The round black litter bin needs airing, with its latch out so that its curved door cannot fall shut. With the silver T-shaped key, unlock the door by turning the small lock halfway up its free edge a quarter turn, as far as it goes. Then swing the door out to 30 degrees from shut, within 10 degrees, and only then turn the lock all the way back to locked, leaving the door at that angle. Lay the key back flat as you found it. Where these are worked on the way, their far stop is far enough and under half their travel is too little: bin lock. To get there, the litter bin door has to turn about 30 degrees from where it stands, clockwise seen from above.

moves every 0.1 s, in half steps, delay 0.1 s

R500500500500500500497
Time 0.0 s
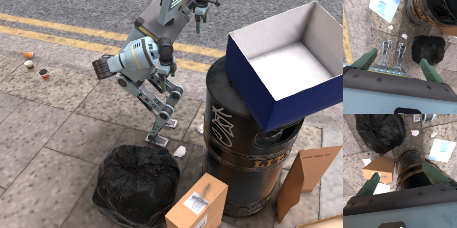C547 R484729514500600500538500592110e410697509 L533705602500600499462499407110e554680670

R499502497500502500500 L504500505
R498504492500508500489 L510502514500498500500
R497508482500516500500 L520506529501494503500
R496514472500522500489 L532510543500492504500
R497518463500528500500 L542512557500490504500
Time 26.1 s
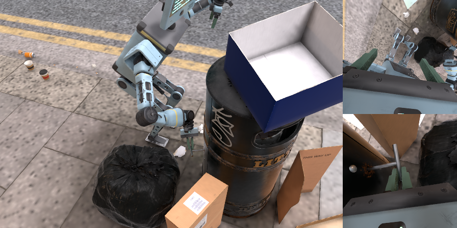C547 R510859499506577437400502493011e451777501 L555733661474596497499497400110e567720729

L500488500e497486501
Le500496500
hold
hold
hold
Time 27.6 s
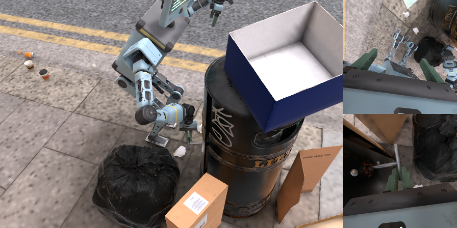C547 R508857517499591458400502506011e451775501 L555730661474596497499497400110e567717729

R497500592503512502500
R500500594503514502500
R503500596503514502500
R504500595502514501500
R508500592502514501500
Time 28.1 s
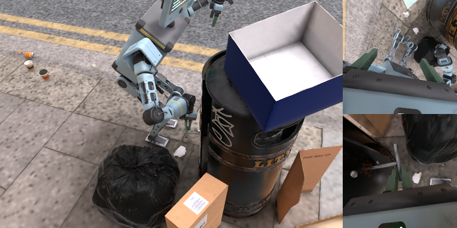C547 R508857540492592461402501522011e460786510 L555730661474597497499497400110e567717729

R511500587502512501500e545540552
R513500581502512501500e545534552
R514500575502512501500
R514500565502512501500
R514500556502510501500
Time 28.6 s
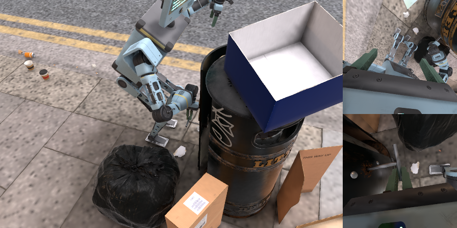C547 R511857563487592462407501536011e472797524 L555730661474597497499497400110e567717729

R512500545500508500500 L500500500
R508500536500506500500
R507500523500504500500
R505500515
R501500506500502500500
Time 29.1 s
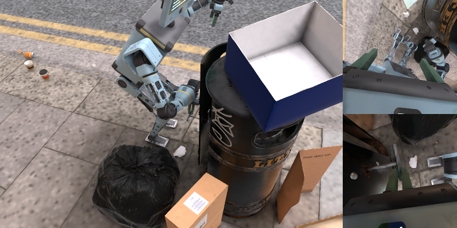C547 R514857574484592464409501542011e477802533 L555730661474597497499497400110e567717729

hold
hold
R501500498507502497500
R501498498514502492500
R498498499522502488500
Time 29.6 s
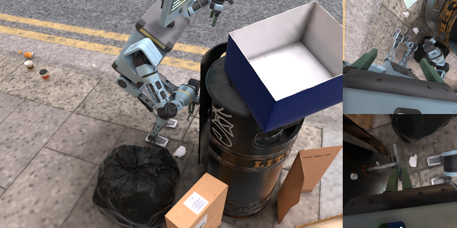C547 R515857575485593466410501543011e477802533 L555730661474597497499497400110e567717729

R498496499528502485500
R497496498531502484500
R497496498533502485500e450478452
R497496498531502484500
R497494498531502484500
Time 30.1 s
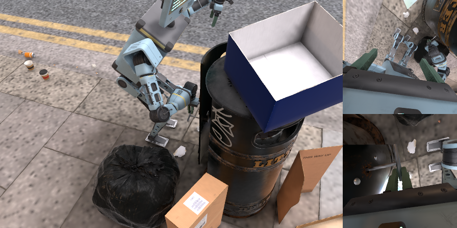C547 R515857575499600491410503544011e465798522 L555730661474596497499497400110e567717729

R497494498533502485500
R497494498535502486500
R495494497533500488500
R495494497532500487500
R495494497532502487500
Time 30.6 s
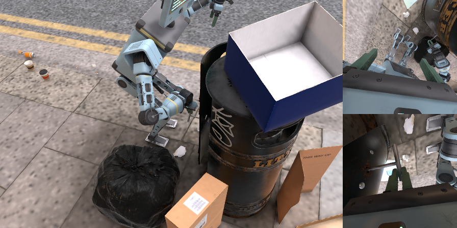C547 R514855574514597522411502545011e450791513 L555730661474596497499497400110e567717729

R493494496533502488500
R493494496535500486500e464464475
R493496496535500486500e471466479
R493496496533502488500
R493496496533502488500
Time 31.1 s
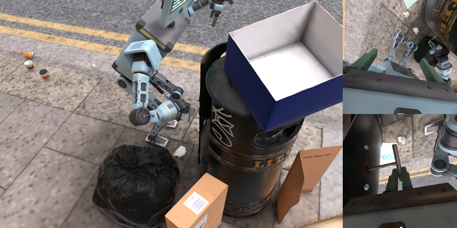C547 R514854573527582550411501545011e439783506 L555730661474596497499497400110e567717729

R492498495533502488500
R493498493533502488500
R493500493532500490500
R493500493532500490500
R494502494533502488500
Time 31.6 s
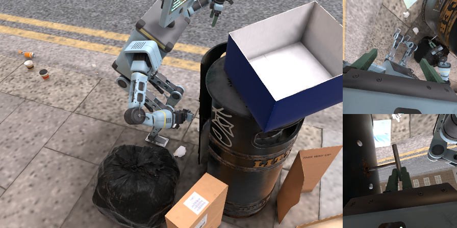C547 R513853571537559572411499546011e433781506 L555730661474596497499497400110e567717729

R494502494533502488500
R494502494533500488500
R494502494532500490500
R496502495527500491500
R496504495520500494500
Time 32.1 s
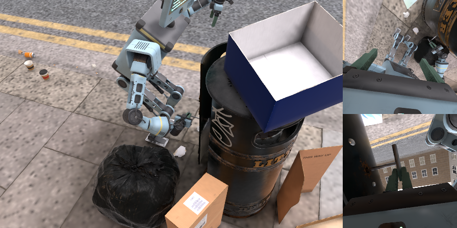C547 R513853570543529586411498546011e428791516 L555730661474596497499497400110e567717729

hold
hold
hold
R498502503488498504500
R495500504476496508500
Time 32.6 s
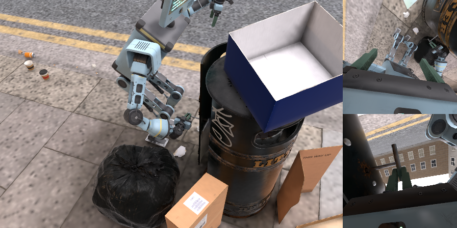C547 R512853569545519587411497546011e428794519 L555730661474597497499497400110e567717729

R494498506476498508500
R494498506484500507500
R489498507491500504500
R480500509
R471500513
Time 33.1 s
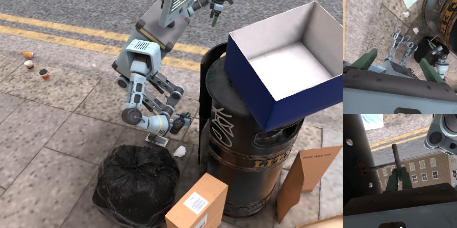C547 R510853570542537583411499545011e427788513 L555730661474597497499497400110e567717729

R464498513
R446492504496494500500
R435486487487488501500
R451480458480482502500
R471476433476478501500
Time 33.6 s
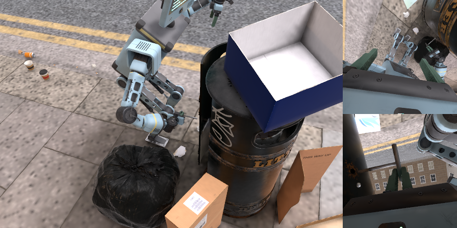C547 R498852571538542583409501541011e420780509 L555730661474597497499497400110e567717729

R486474420473476502500
R488472417471476501500
R489472415471476501500
R489474415471476501500
R493474413472476499500
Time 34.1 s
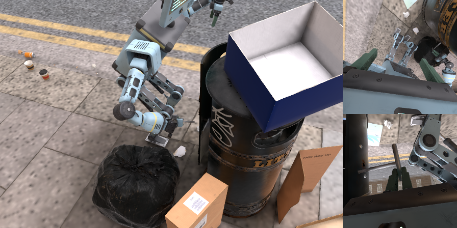C547 R492844550519563575402507519011e423762500 L555730661474597497499497400110e567717729

R495474410472476499500
R496474408471478498500
R500474406472478496500
R503474405473476495500
R504474403471476494500
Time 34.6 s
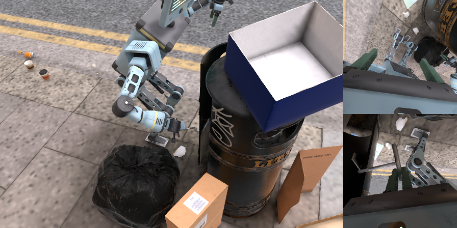C547 R491836525505581558401510495011e424751497 L555730661474597497499497400110e567717729

R506474400472476492500
R510474400473476490500
R513474397473478490500
R515474396471478489500
R518474396471476489500
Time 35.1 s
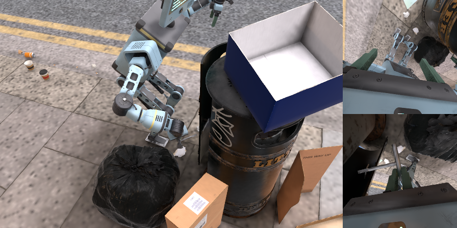C547 R493829498501593536406513469011e424746496 L555730661474597497499497400110e567717729

R520474397474476489500
R522474396475478487500
R526474394475478484500
R528474395475476484500
R530474396475476484500
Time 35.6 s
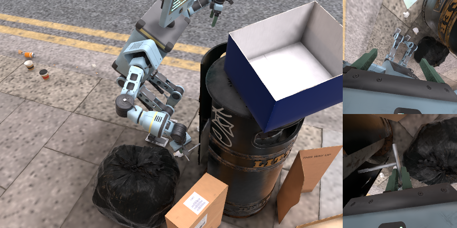C547 R498821469507599513417513446011e427749495 L555730661474597497499497400110e567717729

R531474394476476482500
R531472394476476482500
R531472394476478482500
R534472394476478482500
R533474402477478483500
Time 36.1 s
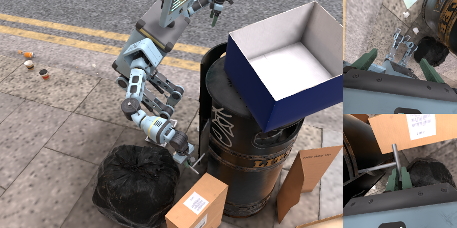C547 R505814440522597494433511427011e436756495 L555730661474597497499497400110e567717729

R528476414478480486500
R520482437483486489500
R514488462490492494500
R507494481495496497500
hold
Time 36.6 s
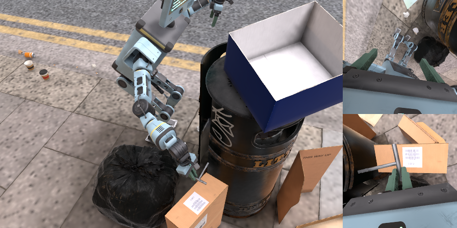C547 R511809421534593484446505416011e451758495 L555730661474597497499497400110e567717729

hold
hold
R500500500
R500508500e498506499 L500508500e502508501
R500522500e497518498 L500522500e503522499
R500536500e495530497 L503536499e506536499
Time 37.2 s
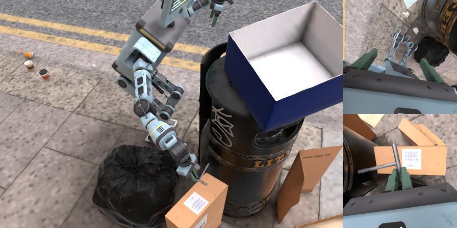C547 R511809420535592483447505416011e452758495 L555731661474597497499497400110e567718729

R500548500e495538497 L503546499e507546500
R500552500e498540496 L501550498e509548501
R500542500e496536495 L500542500501500503500e507542500
R500536500e494534494 L500536500e508538498
R500534500500500500500e494534494 L500534500500500500500e508538498
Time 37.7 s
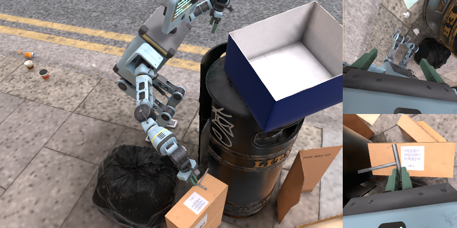C547 R511821420535592483447505416011e451768494 L556743661473596498499497400110e569729729

R500540500e496538495 L500540500e508542498
R500536500e493538496 L500538500e508540498
R500536500e493538496 L500536500e508540498
R500536500e494536494 L500536500e508540498
R500538500e493536496 L500538500e508542498
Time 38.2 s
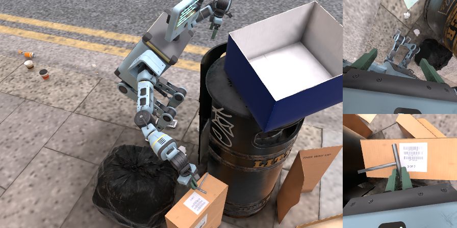C547 R511832420534592483446504416011e449778493 L556753661473596498499497400110e571740729

R500534500e492534495 L499534502e508540498
R500526500e490534494 L499528502e509536496
R500514500e489526495 L497516501e509526494
R500500500e494510499 L497504501499500497500
hold
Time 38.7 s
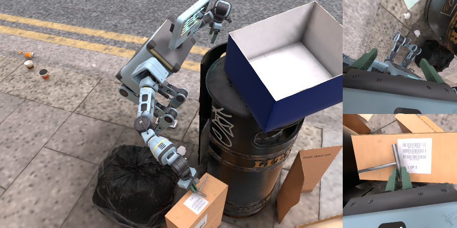C547 R511840420534592483447504416011e447787491 L556761661473596498499497400110e574750728

L499500502500500500500
hold
hold
R501502498 L500502500
R500504496
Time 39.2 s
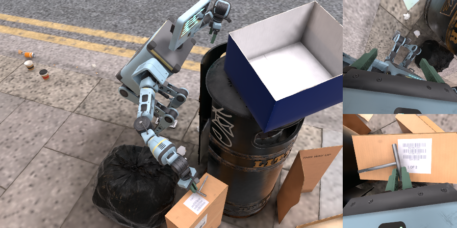C547 R511839420534592483447504416011e447787491 L555761661474597497499497400110e574750728

R501506494498502499500
R503506492
R502506489
R502506489
R503506492
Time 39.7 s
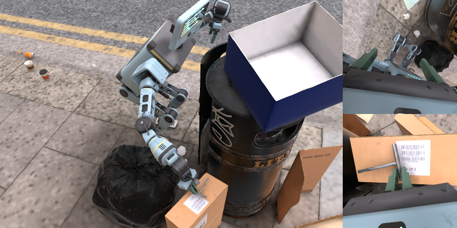C547 R512841418535592482446504416011e449788491 L555761661474597497499497400110e574750728

R503506492
R503506492
R501504491497502501500
R501504491
R504506490
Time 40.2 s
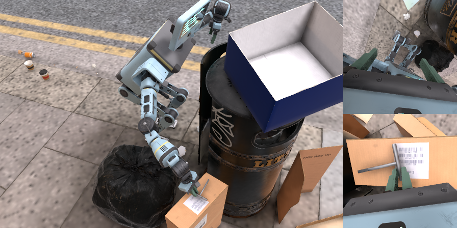C547 R512842415535592481445503416011e453789491 L555761661474597497499497400110e574750728

R504506490
R501506491
R501504491
R501508494
R501508494498502499500
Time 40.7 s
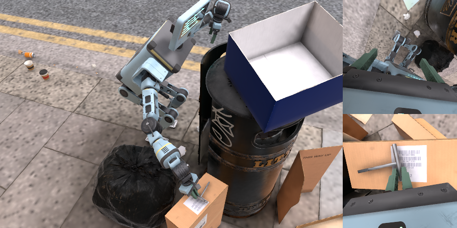C547 R513844413534592481445503416011e458790491 L555761661474597497499497400110e574750728

R500508496
R500510500
R502510501
R500508500
R500506500
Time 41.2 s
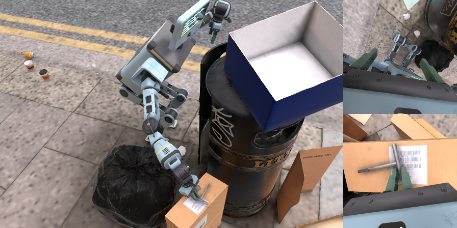C547 R513847412535592480444503417011e459791492 L555761661474597497499497400110e574750728

R500500500500500500500
hold
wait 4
R500500500500500500519
R500500500502500501500
hold
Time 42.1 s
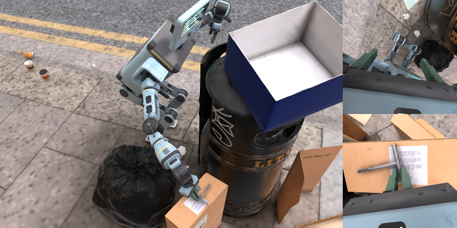C547 R513847412535591480444503417010e459791492 L555761661474597497499497400110e574750728

R500500500
hold
hold
hold
R497494501
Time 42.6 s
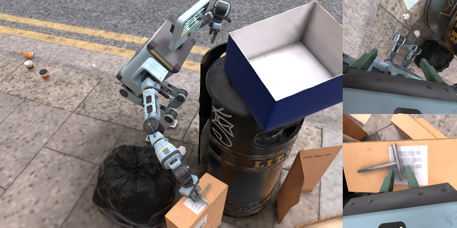C547 R513847412535592481444503417029e460791492 L555761661474597497499497400110e574750728

R496484502
R492468505
R489452507
R483434508
R482424510
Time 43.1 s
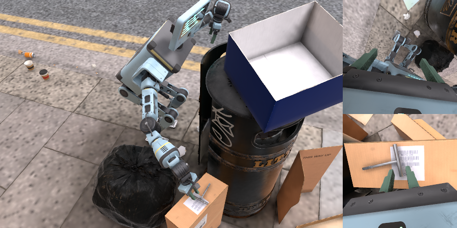C547 R511840413535592480444503417029e454788491 L555761661474597497499497400110e574750728

R483426508
R486434508
R490450505500500500500
R495468504
R499484502
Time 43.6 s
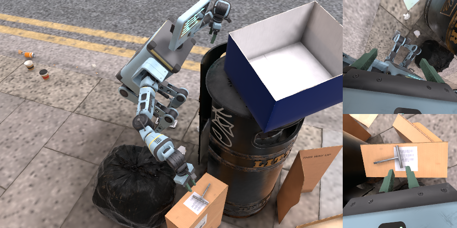C547 R507822415534592480445503417029e446781490 L555761661474597497499497400110e574750728

hold
hold
hold
R500500500
hold
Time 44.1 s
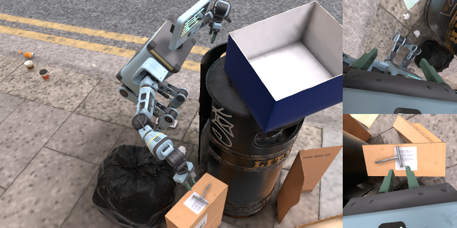C547 R507820416534592480445503417029e446780490 L555761661474597497499497400110e574750728

hold
hold
hold
hold
hold
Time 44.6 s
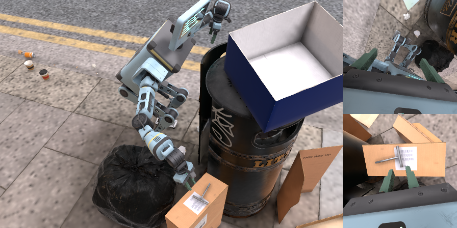C547 R507820416535592480445503417029e446780490 L555761661474597497499497400110e574750728

done
